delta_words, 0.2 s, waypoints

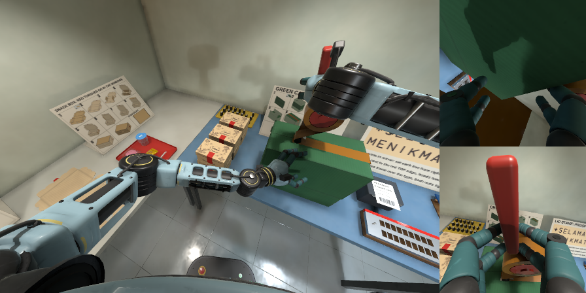R 289 207 406, 43 37 82, 90 -20 -38, 16, tips 19 -18 129, 19 14 128, -19 15 128, -19 -16 129. L 285 441 295, 91 15 38, -12 -79 60, 85, tips 18 53 130, 19 -48 131, -19 -48 131, -19 48 131. Base. Head 6 49. Camera 669, 0 75 66, 100 0 0

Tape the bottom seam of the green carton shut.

R left 40 away 20 tipaway 1 tipleft 3 close 14t499513495i499479489m500475487r500524488 L down 5 tipnear 1 close 16t501483501i500500500m500500500r500500500 B500500500 E501500
